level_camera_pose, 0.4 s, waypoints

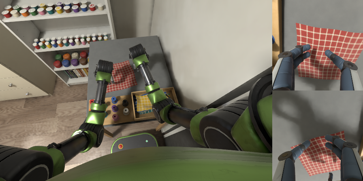R 0 728 550, 0 100 0, 7 0 -100, 39, tips 0 -29 146, 12 28 147, -12 28 147. L -186 753 462, 0 100 0, -32 1 95, 39, tips 0 29 145, 12 -27 146, -12 -27 147. Base. Camera 808, 0 90 44, 100 0 0
R500682388500600500507500400039t500500500i500500500m500500500 L453688366500600500468501595039t500500500i500500500m500500500 B500500500

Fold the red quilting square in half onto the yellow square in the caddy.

R488687389500600500515500401040 L440689375501600499470501595040t500501501i500499500
